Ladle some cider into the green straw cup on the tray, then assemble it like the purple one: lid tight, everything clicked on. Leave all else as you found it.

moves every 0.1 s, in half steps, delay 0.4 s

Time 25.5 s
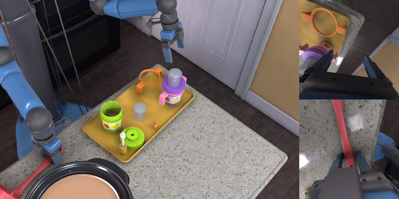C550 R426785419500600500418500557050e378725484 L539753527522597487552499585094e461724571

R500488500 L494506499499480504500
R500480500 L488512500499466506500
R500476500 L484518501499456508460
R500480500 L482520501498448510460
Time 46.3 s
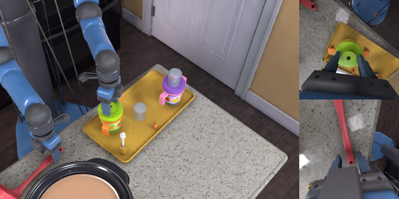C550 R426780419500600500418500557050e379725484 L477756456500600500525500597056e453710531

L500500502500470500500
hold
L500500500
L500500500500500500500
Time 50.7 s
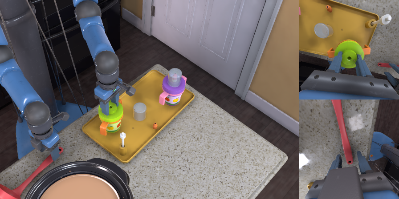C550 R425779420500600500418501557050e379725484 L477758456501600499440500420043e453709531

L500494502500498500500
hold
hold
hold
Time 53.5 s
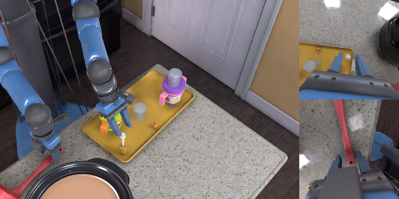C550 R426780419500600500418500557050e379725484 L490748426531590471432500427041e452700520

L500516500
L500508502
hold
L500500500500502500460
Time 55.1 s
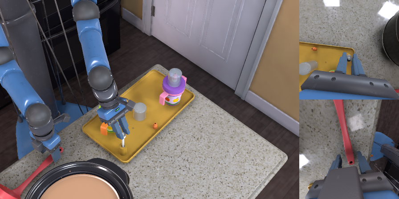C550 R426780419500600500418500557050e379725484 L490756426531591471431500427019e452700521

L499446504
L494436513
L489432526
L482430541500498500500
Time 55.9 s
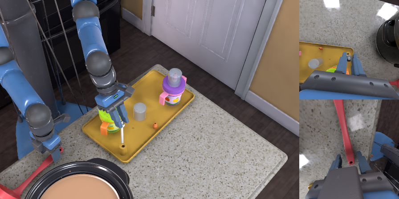C550 R426780419500600500418500557050e379725484 L489740429531590471431500427019e452702522

L468480571504500501500
L477494557
L487502536
L493504517
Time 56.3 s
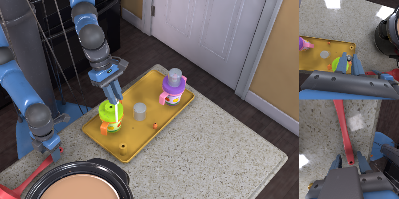C550 R426780419500600500418500557050e379725484 L483724444531590470432499427019e448711532

L497502506
hold
hold
L500504500
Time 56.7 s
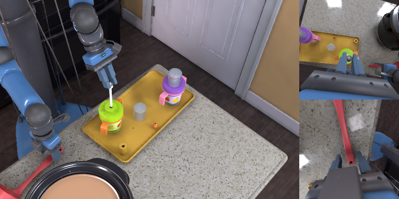C550 R426780419500600500418500557050e379725484 L478723454531591471432500427019e447714536

L500512502
L500528502
L500544502
L500562502
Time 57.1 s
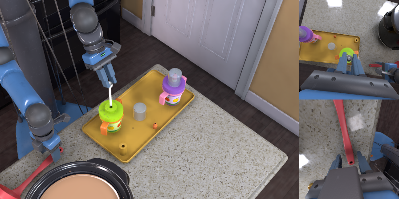C550 R426780419500600500418500557050e379725484 L478723455531591471432500427019e446715537

L500576500
L500580500
L500574500
L500556502
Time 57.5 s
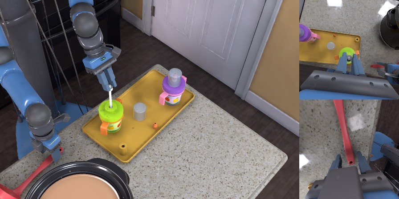C550 R426780419500600500418500557050e379725484 L478730455531591472432500427019e446716540

L498540502
L498530500
L500526500
L500530502
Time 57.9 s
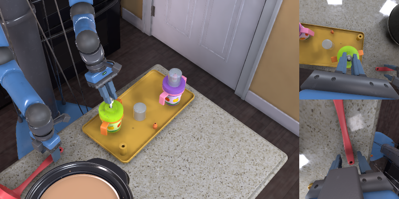C550 R426780419500600500418500557050e379725484 L478748455531591472432500427019e444720547

L500534502
L500534502
hold
L500534502
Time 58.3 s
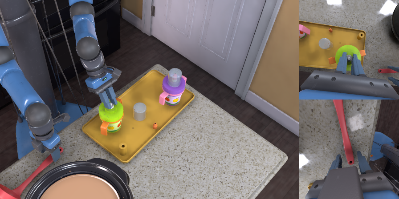C550 R425779420500600500418500557050e379724484 L478752455532590470432500427019e444720548

hold
hold
L500524502
L500518502
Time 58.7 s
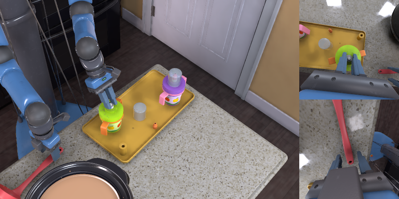C550 R425779420500600500418500557050e379724484 L478752455533589469432499427019e444721548

L500510500
L500504502506502503522
L500502502
hold
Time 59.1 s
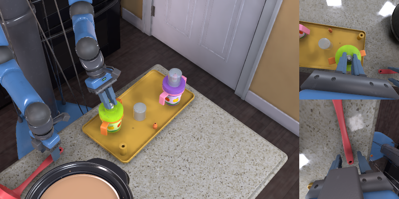C550 R425779420500600500418500557050e379725484 L478752455532589469432500427019e444721548

hold
hold
L500498500
hold
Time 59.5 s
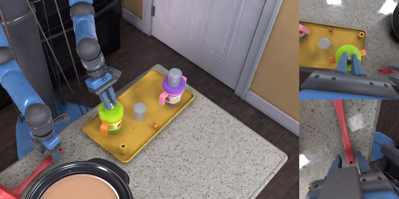C550 R426780419500600500418500557050e379725484 L478752455531591471431500427019e444721548

hold
hold
L500490500
L504480499500498502500
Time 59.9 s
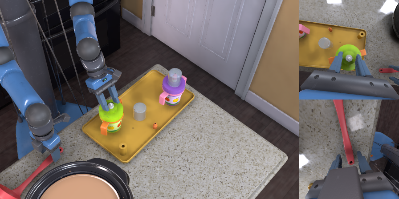C550 R426780419500600500418500557050e379725484 L478753455531591471431500427041e444721548

L518472491501498506500
L537472485504498513494
L558494482507496518500
L576520486511496518500
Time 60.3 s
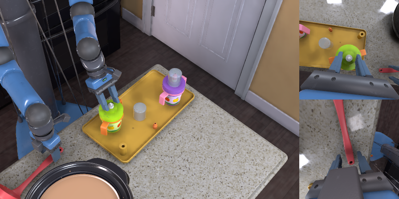C550 R426780419500600500418500557050e379725484 L478751455531591472431500427041e444720547

L580540495514500515500
L579554504512500510500
L573564514511502508500
L570566519509502506500
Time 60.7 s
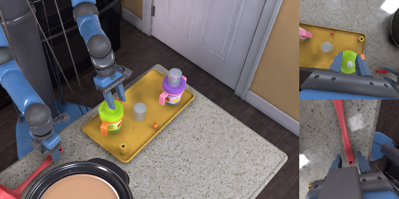C550 R425780419500600500418500557050e379725484 L488748452521595476433496425035e453714538

L565566520507502503500
L559564519506502501500
L544548514504502501500
L527530509
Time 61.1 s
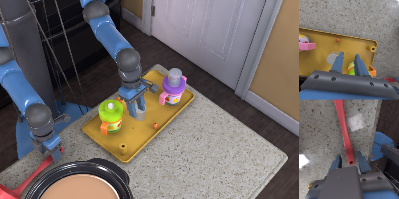C550 R426780419500600500418500557050e379725484 L505761453513598485433498426035e463708533

L511512504
hold
hold
hold
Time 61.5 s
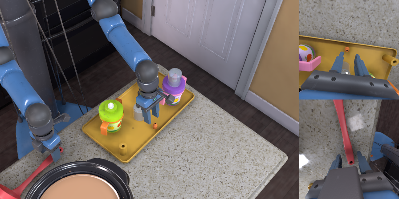C550 R426780419500600500418500557050e379725484 L517773457511599489432500427035e470703530

L500512502
L500524502
L500530500
L498532500
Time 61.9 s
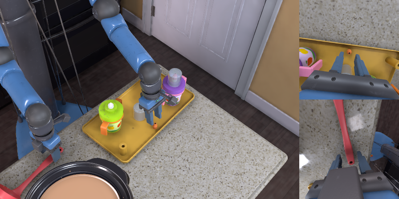C550 R426780419500600500418500557050e379725484 L518774457511599489432500427035e470703530

L498528500
L500518500
L500508500
hold
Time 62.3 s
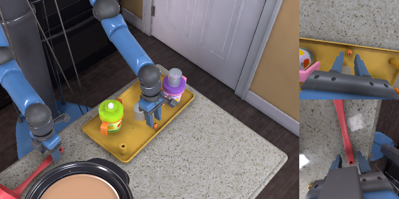C550 R426780419500600500418500557050e379725484 L518779457511599489432500427035e470702530

hold
L500500502500502500466
hold
L500500500
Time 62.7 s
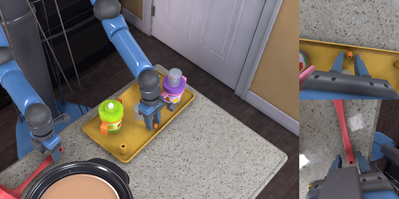C550 R426780419500600500418500557050e379725484 L518783457511599489432500427035e471700528

hold
hold
hold
hold
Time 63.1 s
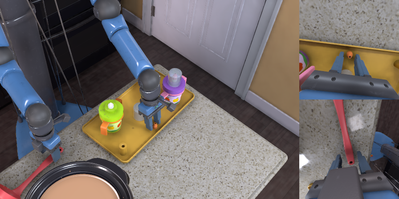C550 R426780419500600500418500557050e379725484 L518784457511599489431500427026e471700528

hold
L498492500
L496480499
L485460495
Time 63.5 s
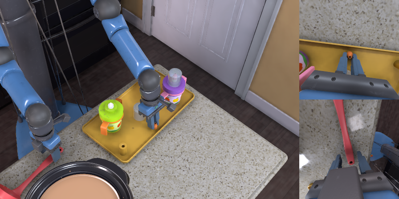C550 R426780419500600500418500557050e379725484 L518784457511599489431500427017e471700528

L469442490
L454426487
L443418491
L435418498
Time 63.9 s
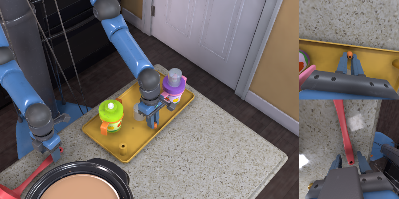C550 R426780419500600500418500557050e379725484 L517781457511599489432500427017e470701529

L432420504
L426428506
L419438509
L413454508
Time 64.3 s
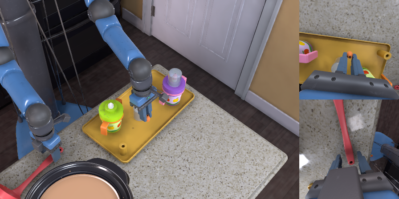C550 R426780419500600500418500557050e379725484 L508766455512599489432500427017e464707532

L411472506
L430486503
L457496502
L480502500
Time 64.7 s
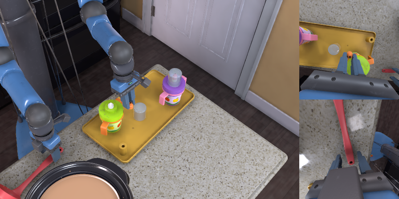C550 R426780419500600500418500557050e379725484 L492750456512599489432500427017e456711535

hold
hold
hold
L500502500
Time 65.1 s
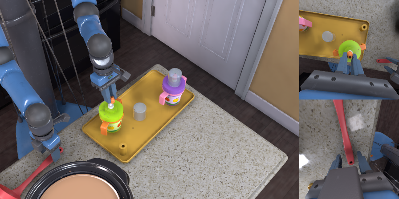C550 R425780419500600500418500557050e379725484 L476746457512599489432500427017e450714536

L500508500
L500514502
L500518502
L500520500
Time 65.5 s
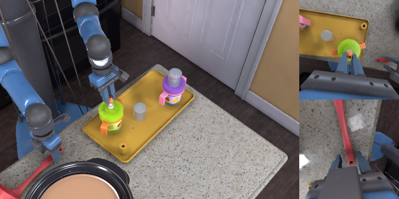C550 R426780419500600500418500557050e379725484 L476746457511599489432500427017e449714537

L500522500
L500526500
L502528500
L502532500
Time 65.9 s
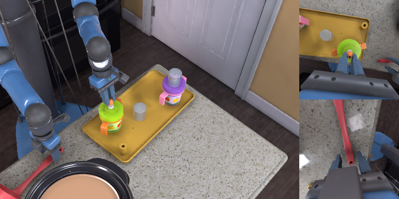C550 R426780419500600500418500557050e379725484 L476749457511599489431500427017e449715537

L500536500
L500538500
hold
hold
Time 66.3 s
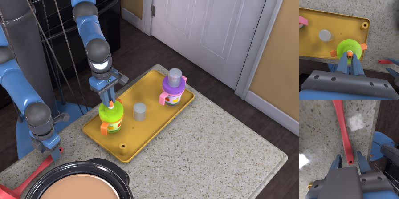C550 R425779420500600500418500557050e379724484 L476751457512598488432500427017e449715538

hold
L500524502
L500516502
L500510500
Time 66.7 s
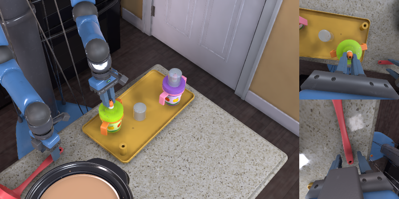C550 R425779420500600500418500557050e379725484 L476751457513598487432500427017e449715538

L500504500504500503518
L500502502
hold
hold
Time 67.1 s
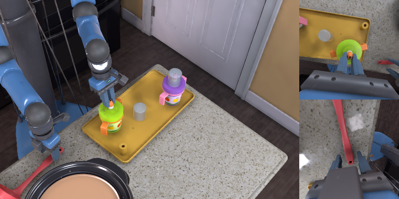C550 R425780420500600500418500557050e379725484 L476752457513598487432500427016e449715538

hold
hold
hold
hold
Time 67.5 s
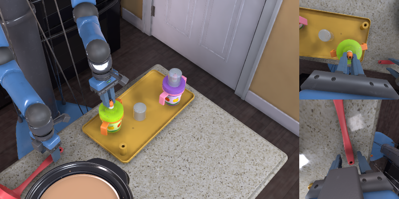C550 R426780419500600500418500557050e379725484 L476752457512599489432500427019e449715538

L500490500
L502480498
L511470494496498499500
L525468488493498497500
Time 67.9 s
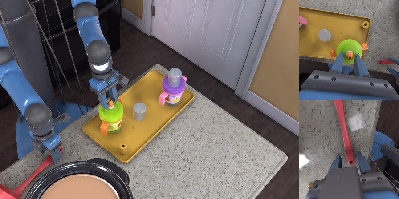C550 R426780419500600500418500557050e379725484 L476752457512599489432500427034e449715538

L550480485489496496500
L572496487485494493536
L580512505489494494500
L578526527495496495500
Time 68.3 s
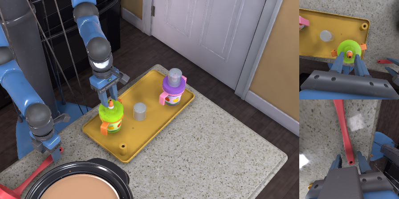C550 R426780419500600500418500557050e379725484 L478747456512598487432499427034e450714537

L565540543499500496500
L549552552501502494500
L531560551501504494500
L516562544503506494500
